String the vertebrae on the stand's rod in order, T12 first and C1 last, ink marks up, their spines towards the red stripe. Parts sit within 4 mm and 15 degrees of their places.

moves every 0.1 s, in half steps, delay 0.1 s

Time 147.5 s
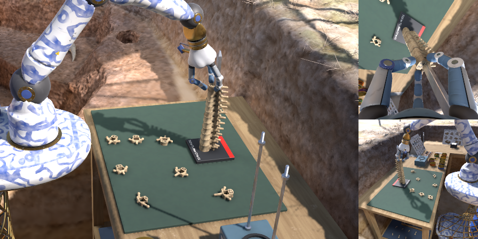C531 R538706658531595510592468523038t500483644i527516646m472516646e452617616

Rt500491502i507504501m494504501
Rt500492501
Rt500492501
Rt500492501i502501500
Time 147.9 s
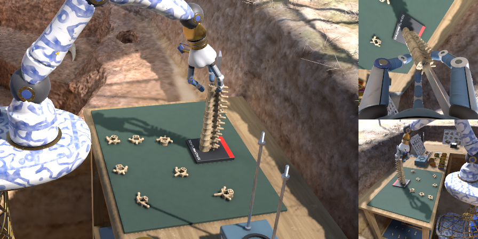C531 R538706658531595510592468523055t500473646i534520647m465520647e452617616

R497498498t500492501
R482494495t500492500m499500500
R465490491t500492500
R448486484500506500500t500492500
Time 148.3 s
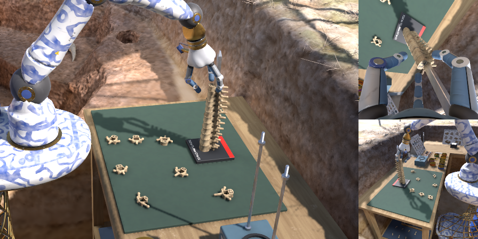C531 R536705658531595510592468523064t500463647i536520647m465520647e448615615

R438488477501514503500t500493500
R442502464499528504500
R453518451499544504500
R465532445500562507500
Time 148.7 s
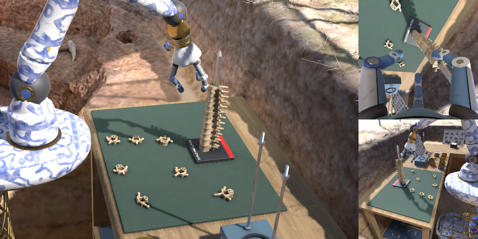C531 R525704653531595506594468513069t500455647i536520647m464520647e439611615

R474540442500578507500
R484544441500588507500
R494546441502590508500
R506546441503590507500
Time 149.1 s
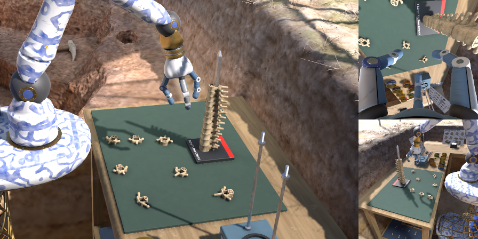C531 R519712640525596491588474461069t500455647i536520647m464520647e438610617

R515546442504590505500
R521546444505590503500e557530498
R526546443505590503500e559534494
R531546444508590503500
